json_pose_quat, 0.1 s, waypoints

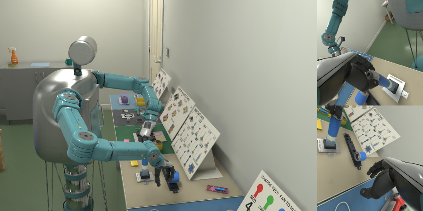R 481 -300 133, 0 0 -100, 71 70 0, 44, tips 15 17 124, 23 76 125, 6 76 125. L 387 -69 182, 0 0 -100, 25 97 0, 25, tips 15 -26 124, 25 -66 126, 5 -67 125. Base. Camera 440 -1494 920, 1 94 -34, 100 0 2
{"right": {"position": [0.481, -0.300, 0.133], "rotation": [0.001, -0.387, -0.922, 0.002], "gripper": 0.044, "thumb": [0.015, 0.017, 0.124], "index": [0.023, 0.076, 0.125], "middle": [0.006, 0.076, 0.125]}, "left": {"position": [0.387, -0.069, 0.182], "rotation": [0.001, -0.124, -0.992, -0.002], "gripper": 0.025, "thumb": [0.015, -0.026, 0.124], "index": [0.025, -0.066, 0.126], "middle": [0.005, -0.067, 0.125]}, "base": [0.000, 0.000, 0.000]}

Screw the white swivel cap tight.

{"right": {"position": [0.481, -0.301, 0.133], "rotation": [-0.001, -0.389, -0.921, 0.004], "gripper": 0.045, "thumb": [0.015, 0.016, 0.124], "index": [0.024, 0.076, 0.125], "middle": [0.006, 0.075, 0.125]}, "left": {"position": [0.386, -0.069, 0.181], "rotation": [0.003, -0.503, -0.864, -0.002], "gripper": 0.011, "thumb": [0.016, -0.044, 0.119], "index": [0.023, -0.055, 0.122], "middle": [0.006, -0.058, 0.122]}}
